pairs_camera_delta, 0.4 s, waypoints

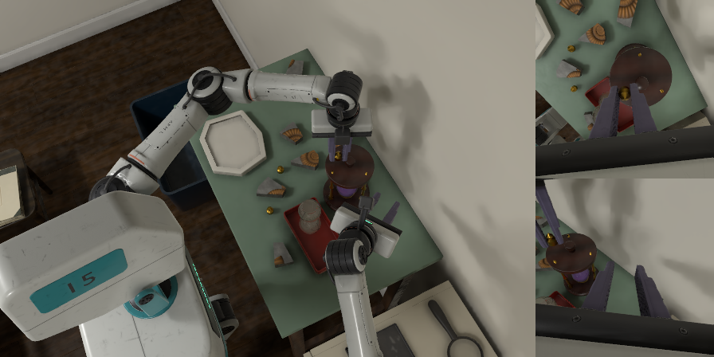R 259 55 1181, 46 -33 83, 85 43 -30, 34. L 170 -57 1292, 7 45 89, 100 -2 -7, 18. Base. Camera 1370, -8 -44 -89

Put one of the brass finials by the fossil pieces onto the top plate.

R: position x=+0 y=+0 z=-1 rotation rx=+0.1 ry=+0.0 rz=+0.0 | L: position x=+75 y=+34 z=-11 rotation rx=-2.3 ry=-14.4 rz=-30.6 grip=-18 | base forward=+0 left=+0 turn_left=+0.0
